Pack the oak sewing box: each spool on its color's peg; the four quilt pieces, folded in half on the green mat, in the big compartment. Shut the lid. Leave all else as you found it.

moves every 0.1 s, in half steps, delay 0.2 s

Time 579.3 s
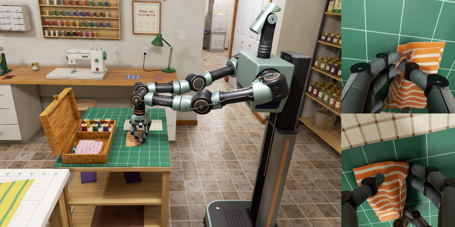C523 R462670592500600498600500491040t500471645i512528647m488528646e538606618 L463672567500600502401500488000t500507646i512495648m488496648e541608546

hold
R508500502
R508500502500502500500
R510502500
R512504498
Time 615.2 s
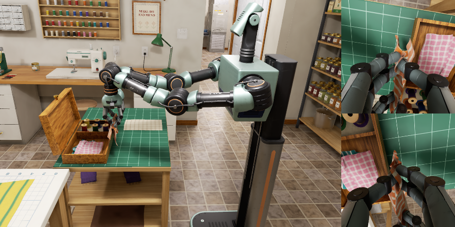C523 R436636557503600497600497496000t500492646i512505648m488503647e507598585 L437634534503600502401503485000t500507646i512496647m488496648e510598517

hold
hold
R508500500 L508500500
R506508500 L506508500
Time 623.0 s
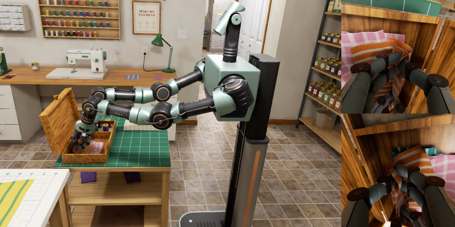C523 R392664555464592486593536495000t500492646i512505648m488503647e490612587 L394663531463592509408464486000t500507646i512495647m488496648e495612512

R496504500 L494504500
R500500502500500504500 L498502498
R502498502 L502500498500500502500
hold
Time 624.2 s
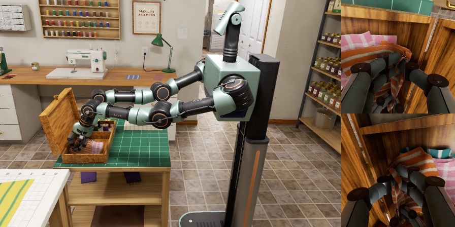C523 R389665554458590485591541495000t500492646i512505648m488503647e490611587 L390665531457590509410458486000t500507646i512495647m488496648e494611512

R498466500500500506500 L500462498500500508500
R498466500500500508500 L500462498500500508500
R496466500500500508500 L498462500500500508500
R494466500500500508500 L496464502500500508500
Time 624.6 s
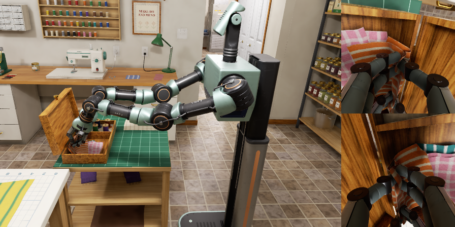C523 R388659554454588485589546495000t500492646i512505648m488503647e491613587 L389658531453588509412454486000t500507646i512495647m488496648e495614512

R492464500499500510500 L496464500499500510500
R494466502499500512500 L494464500499500510500
R494470502499500510500 L494466500499500510500
R494468500499500510500 L494464500499500510500
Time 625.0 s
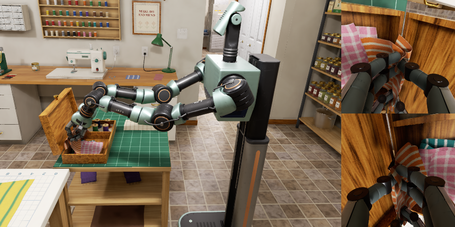C523 R385652554448584485586551495000t500492646i512505648m488503647e492614586 L387651531447584509416448486000t500507646i512495647m488496648e496615513

R494468500499500510500 L496464500501500510500
R496474500499498510500 L498468498501500510500
R498478500500498508500 L498472498500500508500
R500482500500500506500 L498478500500500506500
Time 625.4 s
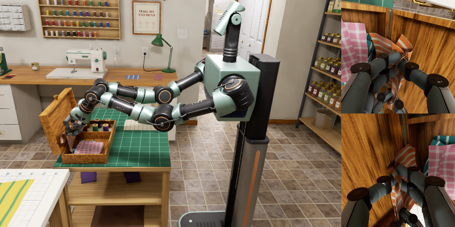C523 R383646554443580484582557495000t500493646i512505648m488503647e492615585 L385644531441580509419443486000t500507646i512495647m488496648e497616514

R500488500 L500484500
R502494500500500502500
L502496500
hold
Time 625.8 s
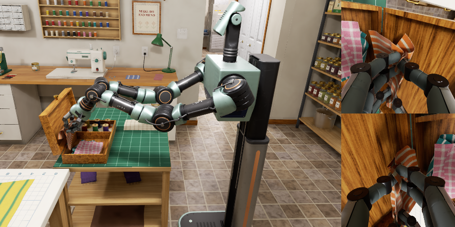C523 R383643554440578484580560495000t500493646i512505648m488503647e493616585 L385640531439578509421440486000t500507646i512495647m488496648e497616514

hold
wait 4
R502500500 L504500500
R502502500 L504504500
R502508500 L502510500
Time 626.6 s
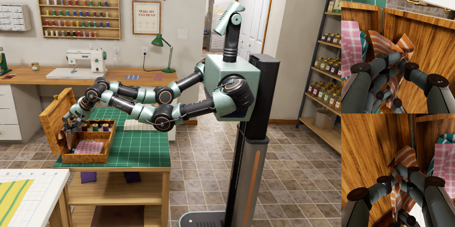C523 R383643554440578484580560495000t500493646i512505648m488503647e493616585 L384640531439578509421440486000t500507646i512495647m488496648e497616514

R502516502 L502516500
R504522502 L504520498
R508522500 L506520500
R514518501500500498500 L512520501
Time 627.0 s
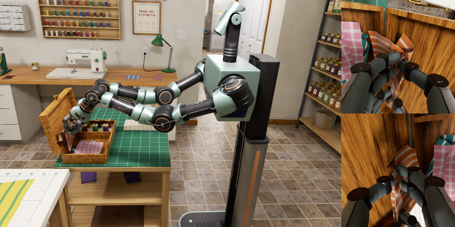C523 R382646554440578484580560495000t500493646i512505648m488503647e493616585 L384643531439578509421440486000t500507646i512495647m488496648e497616514

R518516501498500496500 L518518501500500498500
R522510501498500494500 L522512501500502492500
R524506501501500490500 L524508501501502490500
R528504502501498488500 L526502502503500488500
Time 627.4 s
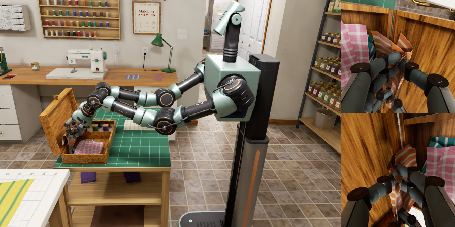C523 R385650554441579483581559494000t500493646i512505648m488503647e495619585 L387648531440579509420441486000t500507646i512495647m488496648e499620515

R528500502501498488500 L530500502503500488500
R528500504501500488500 L528498502501500488500
R528500504499500486500 L528502504501500486500
R526504502499500486500 L526504504501500486500
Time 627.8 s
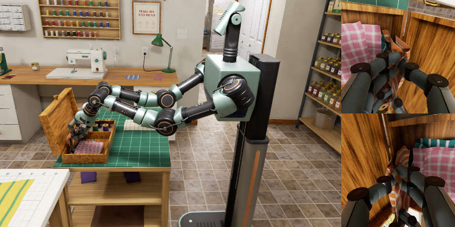C523 R390652554448584483585552495000t500492646i512505648m488503647e496621585 L392649531447584511416448486000t500507646i512495647m488496648e500621515

R524506501501500486500 L526506502501500486500
R522506501501500486500 L522508501501500486500
R520506501501500488500 L518508501501500488500
R514504503500500492500 L514504501500500492500
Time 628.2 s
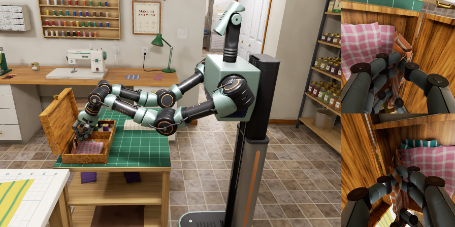C523 R395653555457589483590543495000t500492646i512505648m488503647e496621585 L397650532456589511411457486000t500507646i512495647m488496648e500621515

R510502501500500494500 L510502501500500496500
L506500500500500498500
R504498500
hold
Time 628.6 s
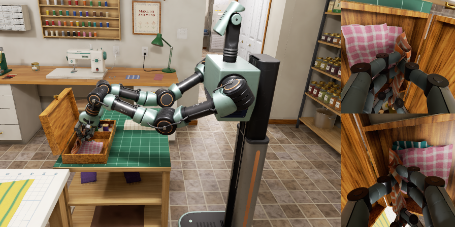C523 R397654555462591483593537495000t500492646i512505648m488503647e495620585 L399652532460591511409462486000t500507646i512495647m488496648e499620515

hold
hold
hold
R502498500 L502496500
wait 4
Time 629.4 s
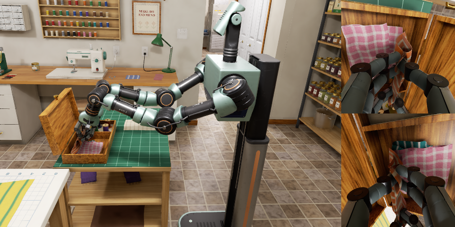C523 R397655555463591483593537495000t500492646i512505648m488503647e495619585 L399652532461591511409462486000t500507646i512495647m488496648e499619515

R506498500 L506500500
R508500500500500498500 L508502500500500498500
R514504501502500494500 L514504501498500494500
R518508501502500492500 L518506501499500490500
R522510501503500490500 L522512501499500488500
R524512501503502488500 L524514501499500488500
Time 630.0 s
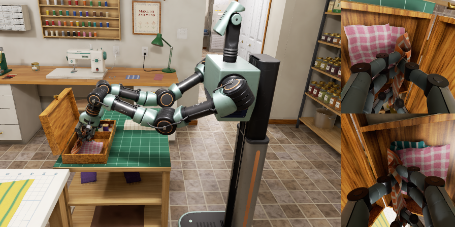C523 R398655555464592484593536495000t500492646i512505648m488503647e495619585 L400653532462592511408464486000t500507646i512495647m488496648e499620515

R526512502503502488500 L524516501499498488500
R524514501503500488500 L524516503499498488500
R522516501503500488500 L522518503497500490500
R520516503503500490500 L520520501497500490500
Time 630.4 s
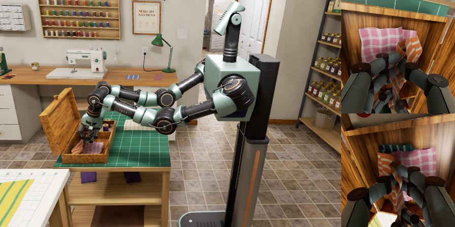C523 R403658555471595486596528495000t500492646i512505648m488503647e495620585 L405656532470595510405472485000t500507646i512496647m488496648e499620515

R520516503505500490500 L520522501499500490500
R518518501504502492500 L518520501498500492500
R516518499502502492500 L516522501498500492500
R514520501502500492500 L514522501498498492500
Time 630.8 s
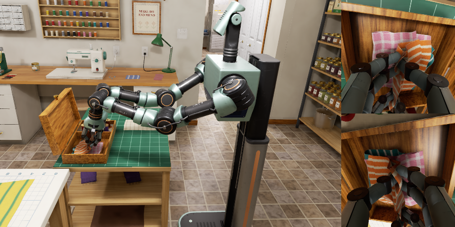C523 R407662556479597488598521496000t500492646i512505648m488503647e495619585 L409661533478597508403479486000t500507646i512496647m488496648e499620516

R512518503502500492500 L512520501498498494500
R510516503502500494500 L510518501498500494500
R508508500 L508512500498500496500
R506504500500500498500 L506506500498500498500
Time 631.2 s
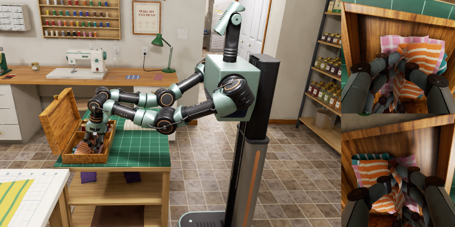C523 R410667556485598491599515495000t500492646i512505648m488503647e495619585 L411666533483598507402485485000t500507646i512496647m488496648e499620516

hold
hold
L504498500
hold
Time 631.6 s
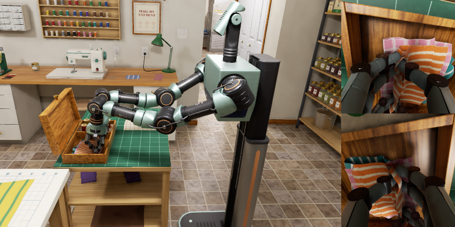C523 R410668556487599491599513496000t500492646i512505648m488503647e494618585 L412668533486599506402487485000t500507646i512496647m488496648e499619516

hold
Rt500510494i500491495m500494496 Lt500491495i500506496m500507496
Rt500499498i500502498m500505499 Lt500502498i500496498m500496498
Rt500491499i500510498m500512499 Lt500509499i500489499m500489499
R504498500t500490500i500512499m500513500 Lt500511500i500489500m500487499
Li500491501m500490500
Rt500497500i500505500 Lt500504500m500495500
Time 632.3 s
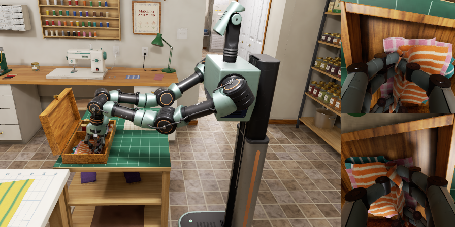C523 R410668556487599491599513496000t500491645i512507646m488507646e494618585 L412668533486599506402487485000t500509645i512492646m488493646e499619516

Ri500501500m500501500 Li500499500m500499500
Lt500499500
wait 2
R504496500502500500500 L504496500500500498500
R506496500502500498500
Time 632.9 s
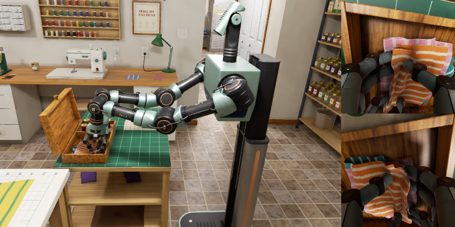C523 R410669556487599491599513496016t500483645i512516646m488516646e494619585 L412668533486599506402487485016t500517645i512484647m488484646e499619516

R508494500502500494500 L508494500498500496500
R510492503502500492500 L510492501498500492500
R512490503503500490500 L512490501499500490500
R514488501503500490500 L514490499499500490500
